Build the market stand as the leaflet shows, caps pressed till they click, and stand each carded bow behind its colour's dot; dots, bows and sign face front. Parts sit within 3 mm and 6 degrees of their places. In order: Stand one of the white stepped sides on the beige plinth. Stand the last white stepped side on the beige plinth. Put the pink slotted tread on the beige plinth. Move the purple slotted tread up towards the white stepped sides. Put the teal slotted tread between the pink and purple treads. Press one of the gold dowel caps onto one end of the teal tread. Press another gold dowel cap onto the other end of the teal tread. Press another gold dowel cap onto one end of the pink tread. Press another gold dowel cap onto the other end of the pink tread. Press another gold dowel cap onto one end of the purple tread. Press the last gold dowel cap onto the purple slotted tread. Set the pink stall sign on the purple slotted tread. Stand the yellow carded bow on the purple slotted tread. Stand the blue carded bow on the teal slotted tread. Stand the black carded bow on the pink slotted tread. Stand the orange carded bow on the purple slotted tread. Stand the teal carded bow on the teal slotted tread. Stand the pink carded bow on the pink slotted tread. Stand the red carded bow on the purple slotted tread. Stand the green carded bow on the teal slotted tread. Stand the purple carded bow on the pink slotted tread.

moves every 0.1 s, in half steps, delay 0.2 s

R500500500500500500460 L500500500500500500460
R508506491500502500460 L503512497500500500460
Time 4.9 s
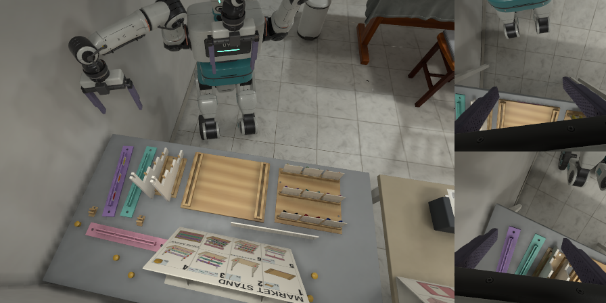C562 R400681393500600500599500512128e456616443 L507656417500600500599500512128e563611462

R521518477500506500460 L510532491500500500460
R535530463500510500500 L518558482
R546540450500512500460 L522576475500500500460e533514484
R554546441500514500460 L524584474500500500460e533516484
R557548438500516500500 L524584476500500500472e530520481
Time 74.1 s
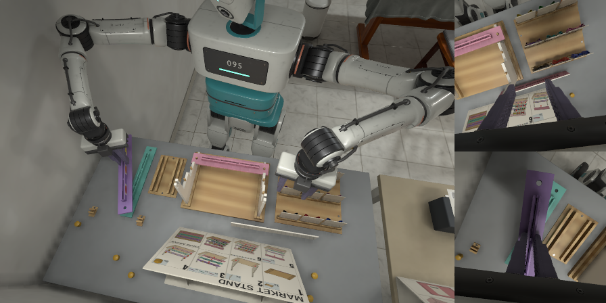C562 R406696344499600500597501522013e385616416 L548667304500600500594500465060e616599337

R563422482501474498500e522460469
R565422481499474498500
R569424480500474500500
R575434479500470500500
R583448476500466500500
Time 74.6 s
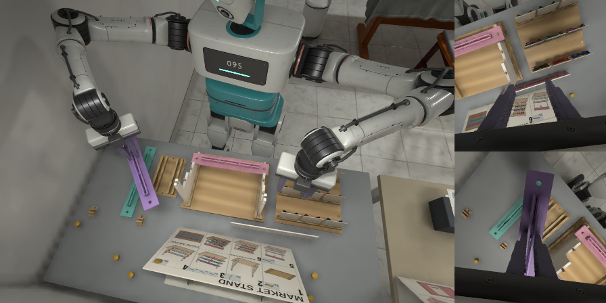C562 R424674339500600500589500546013e391606408 L548668304500600500594500465060e616599337

R587466475500466500500e542472451
R588480475499466498500e543478448
R588490475499464498500e543488448
R588500475499464498500e547494447
R588502475499464498500e552496448
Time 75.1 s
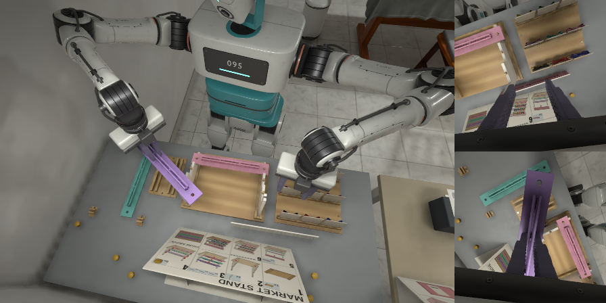C562 R448663332499600501569500573013e402598394 L548667304500600500594500465060e616599337

R588500475500464500500e556498449
R588498475498464501500e559500450
R588500475498466499500e560502454
R585508476499468498500e559506458
R575520479499470498500e556512461
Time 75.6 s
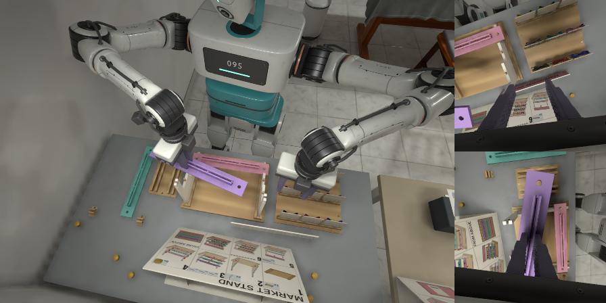C562 R473663325499600500539500592013e418597379 L548667304500600500594500465060e616599337

R556546484499476498500e537522471
R535572490499486498500
R515586496498494499500
R502588499
R498570501
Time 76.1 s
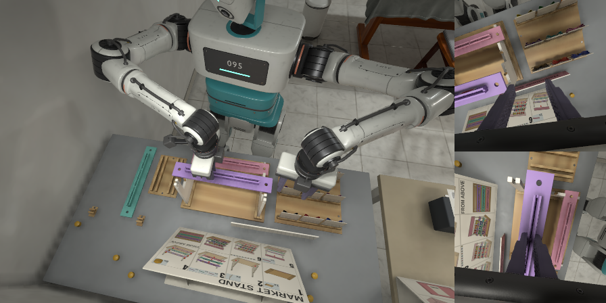C562 R488675321500600501519499598013e431602369 L548668304500600500594500465060e616599337

R500546500e500518494
R500522500500500500500e503504497
hold
hold
hold
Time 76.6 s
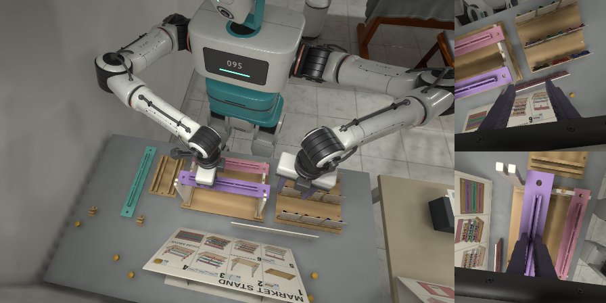C562 R488689321500600500518500598013e430610366 L548667304500600500594500465060e616599337

R500500500
R501502502
R499506502
R498510501
R500510500
R500510500
R500510500
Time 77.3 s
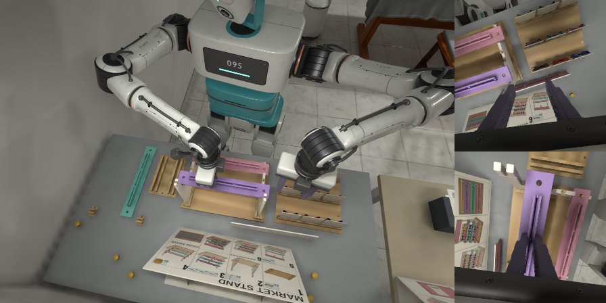C562 R488691321500600500518500598013e429610366 L548667304500600500594500465060e616599337

R500510500
R500510500
R500512500
R500512500
R500508500
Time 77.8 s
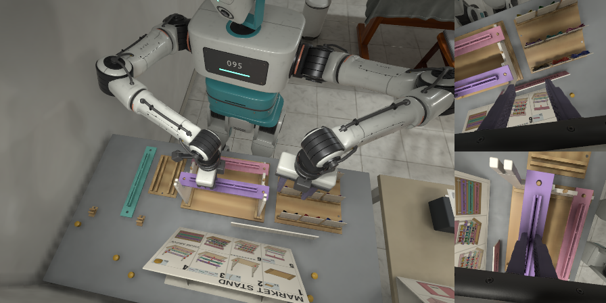C562 R488694321500600500519500598013e430612366 L548668304500600500594500465060e616599337

hold
hold
R500502500500500500517
hold
hold
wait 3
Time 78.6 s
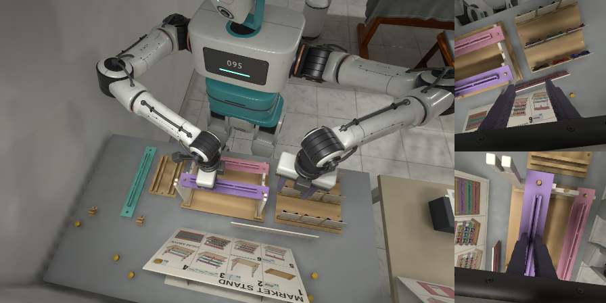C562 R488695321500600500518500598013e429613365 L548667304500600500594500465060e616599337

R500494500
R500472500
R500452500500498500510
R496448499e498472509
R490452501500494500500e493472512
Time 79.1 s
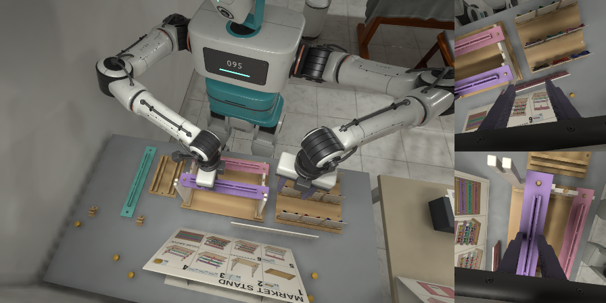C562 R488693321500600500518500598030e429612366 L548668304500600500594500465060e616599337

R476460503500488500500
R464464506500480500500
R448458507500472500500
R438450507500466500500
R434450508502464499500
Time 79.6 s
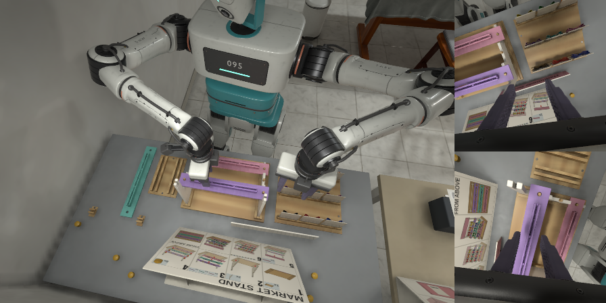C562 R483680322500600499509500600040e425606370 L548668304500600500594500465060e616599337

R434456508502464501500e461488532
R438468507501466502500e465490531
R444480508501468502500e468498528
R454492507500474500500
R464500504500480500500
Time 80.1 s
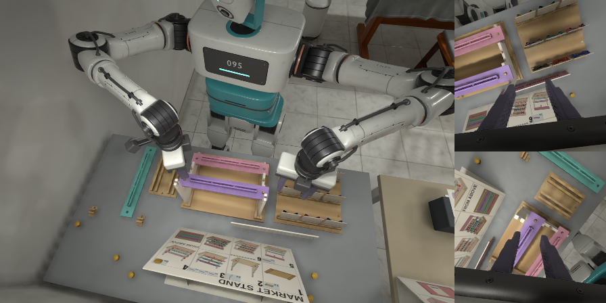C562 R465668324500600500475500597040e413603379 L548667304500600500594500465060e616599337

R462510505501480502500
R454522507501476502500
R443538506500470500500
R436552508500466500500e464530527
R432564509500464500500e465532529
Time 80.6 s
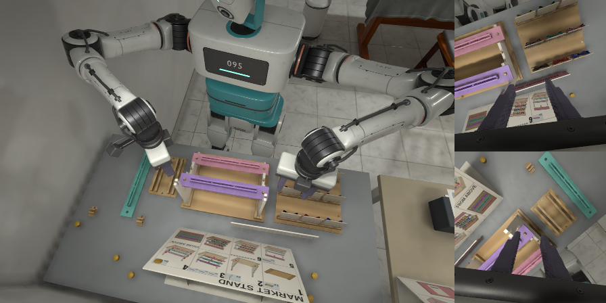C562 R453669326500600500453500588040e406606384 L548668304500600500594500465060e616599337

R432570509500462500500e466538528
R434574508501464502500e470540527
R434574508501464502500e473538529
R434572508500464500500e475534530
R432574509500464500500
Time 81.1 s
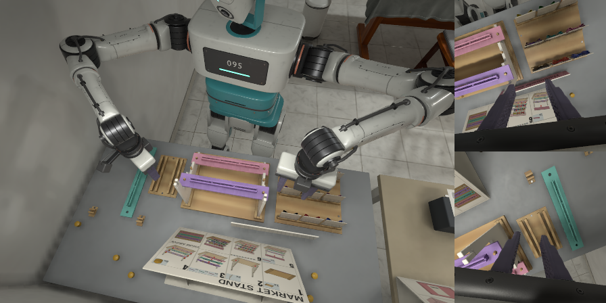C562 R435687328500600500426500567040e396617392 L548668304500600500594500465060e616599337

R432574509500462500500
R434574508498462501500
R436570508498466501500
R441564506500468500500
R455548504501476502500
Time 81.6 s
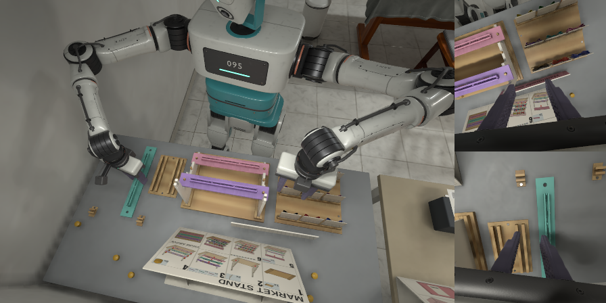C562 R416708331500600500407500537040e390627400 L548667304500600500594500465060e616599337

R472532504499484502500
R488514501498492501500
hold
hold
hold
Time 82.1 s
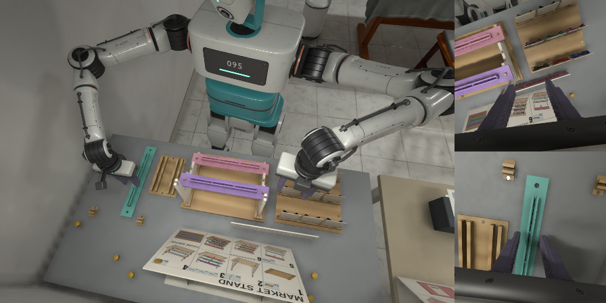C562 R405720332500600500402500518040e389632402 L548667304500600500594500465060e616599337

hold
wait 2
R501512498e501498498
R501528498e504504493
R500536500
R500538500
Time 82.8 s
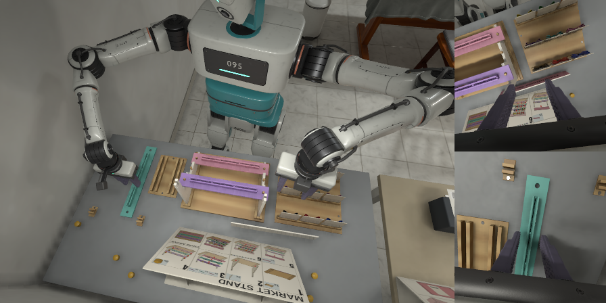C562 R406722332500600500402500518040e389632402 L548668304500600500594500465060e616599337

R500532500
R500522500
R500512500
R500504500
hold
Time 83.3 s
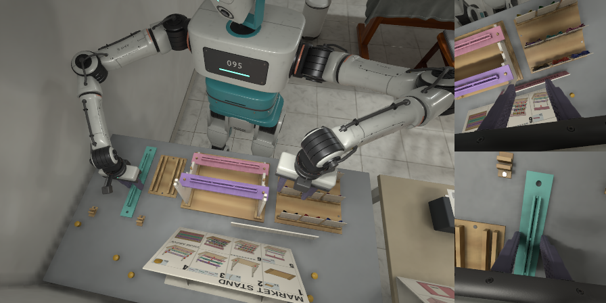C562 R406730332500600500402500518040e390636400 L548668304500600500594500465060e616599337

R500500500500500500460
hold
hold
hold
hold
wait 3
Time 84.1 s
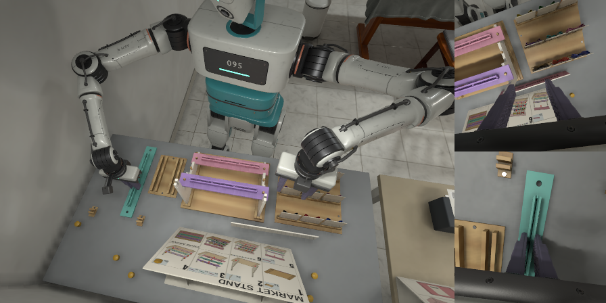C562 R405730332500600500402500518013e390636400 L548667304500600500594500465060e616599337

R500496500
R502476499
R504456501500502500500
R511452501500506500500
R520458503500510500500
R532462501500518500500
R544460502500524500500e504476493 Le500502500
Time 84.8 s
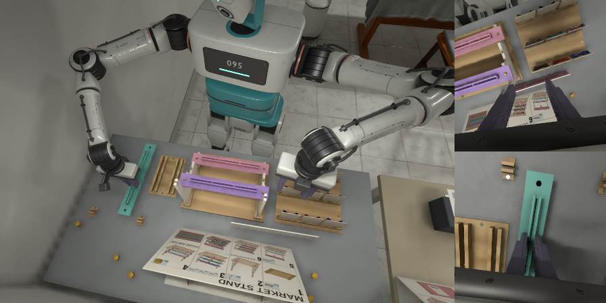C562 R407723332499600500402499520013e389633402 L548667304500600500594500465060e616599337

R557452503502530499500
R566446504502534499500
R570444505500536500500
R572444504499536498500
R572444504501536498500
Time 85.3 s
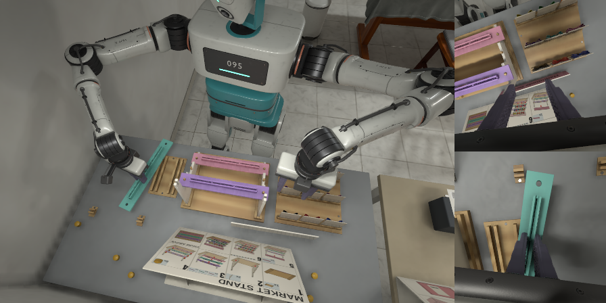C562 R420710333499600500410499544013e390627400 L548668304500600500594500465060e616599337

R570444505502538499500e521466471
R570448505500538500500
R570452505500536500500
R570460505502536499500
R570468503499538498500
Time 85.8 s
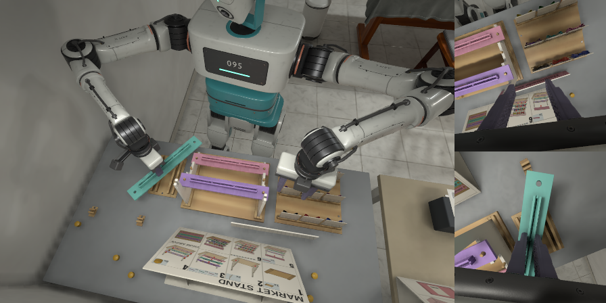C562 R440694334499600499431500572013e395619393 L548667304500600500594500465060e616599337

R570476505499538498500
R570482505500536500500e534476467
R568486504500536500500
R565490502499534498500
R555494503501528498500
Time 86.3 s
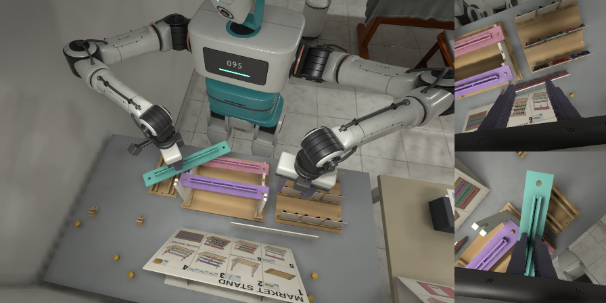C562 R459686335499600500461500592013e403613384 L548668304500600500594500465060e616599337

R542498503501522498500
R538502502500520500500
R540506503500522500500
R545510504499524498500
R547512503499524498500e531496479
